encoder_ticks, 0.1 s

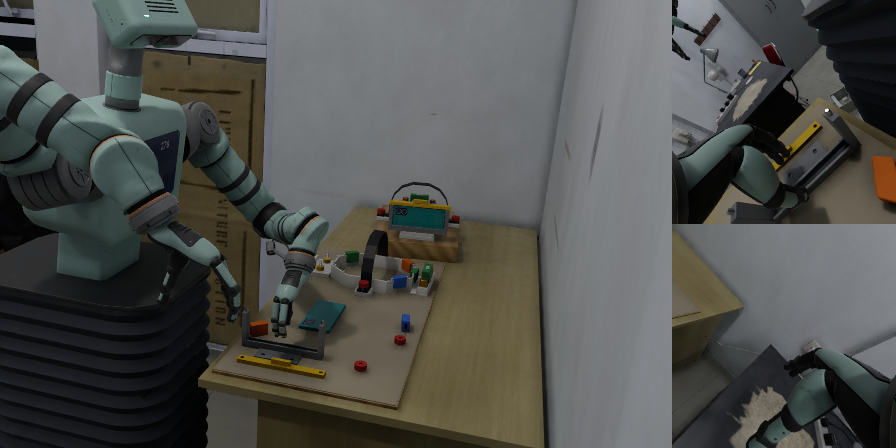R joints 25 140 -33 130 114 -25 35, 391 -402 306, 0 0 -100, 100 0 0, 81, tips 13 -10 103, 18 89 104, 3 90 105. L joints 33 32 -39 115 87 -90 -2, 363 41 67, 0 0 -100, -4 100 0, 41, tips 13 -13 105, 17 -66 105, 3 -66 105. Torso joints 238. Base. Camera 752 -1147 685, -23 92 -30, 96 26 6
2334,3646,1670,3522,3347,1762,2448,81,13,-10,103,18,89,104,3,90,105,2420,2416,1599,3361,3040,1025,2030,41,13,-13,105,17,-66,105,3,-66,105,238,0,0,2048

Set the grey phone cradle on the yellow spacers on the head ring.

2334,3646,1670,3522,3347,1762,2448,81,13,-10,103,18,89,104,3,90,105,2413,2410,1594,3348,3033,1034,1999,41,13,-13,105,17,-66,105,3,-66,105,238,0,0,2048
